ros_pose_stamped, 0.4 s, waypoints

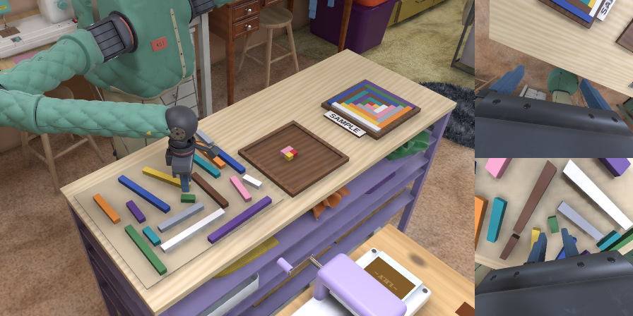R 706 -467 79, 0 0 -100, 62 -79 0, 30. L 629 301 292, 0 0 -100, 0 -100 0, 110. Camera 1384 -1063 983, -47 57 -67, 77 64 0
right_pose: {position: {x: 0.7056, y: -0.4666, z: 0.0786}, orientation: {x: -0.946, y: -0.325, z: 0.000, w: 0.001}}
right_gripper: {position: 0.0299}
left_pose: {position: {x: 0.6293, y: 0.3014, z: 0.2916}, orientation: {x: 1.000, y: 0.001, z: 0.000, w: 0.000}}
left_gripper: {position: 0.1100}

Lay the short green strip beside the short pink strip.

right_pose: {position: {x: 0.7052, y: -0.4658, z: 0.0302}, orientation: {x: -0.946, y: -0.323, z: 0.000, w: 0.001}}
left_pose: {position: {x: 0.6292, y: 0.3015, z: 0.2916}, orientation: {x: 1.000, y: 0.001, z: 0.000, w: 0.000}}
